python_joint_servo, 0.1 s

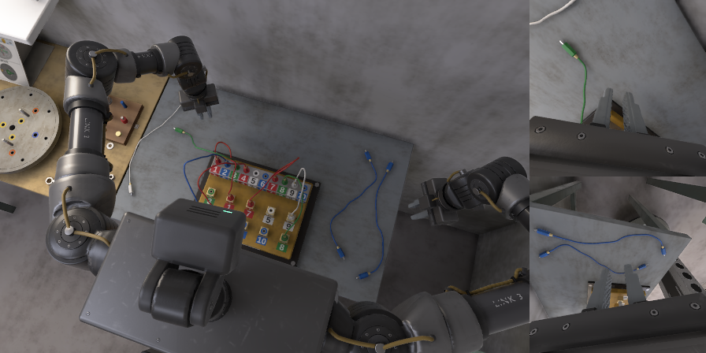R joints 98 62 -122 109 -59 12 21, 412 -380 198, -13 28 -95, -91 -42 0, 21. L joints 86 32 -118 79 -61 7 -11, 547 303 119, -8 -5 -100, 51 -86 0, 17. Torso joints 895. Base. Camera 83 -101 1238, 27 13 -95, 31 -95 -4
right.servo_j([1.712, 1.080, -2.129, 1.909, -1.028, 0.211, 0.366])
right.gripper.move(0.021)
left.servo_j([1.497, 0.557, -2.060, 1.380, -1.056, 0.125, -0.184])
left.gripper.move(0.017)
torso.move(0.895)
base.move(0.000, 0.000, 0.000)

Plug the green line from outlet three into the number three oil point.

left.servo_j([1.498, 0.606, -2.073, 1.494, -1.021, -0.049, -0.003])
